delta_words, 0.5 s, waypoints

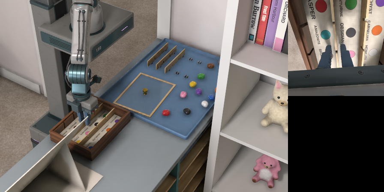R -225 1249 1310, 1 100 0, 84 0 -54, 18. Base. Camera 1291, 0 65 76, 100 0 0

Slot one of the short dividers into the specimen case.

R right 44 up 60 away 48 tipaway 1 open 7 B500500500
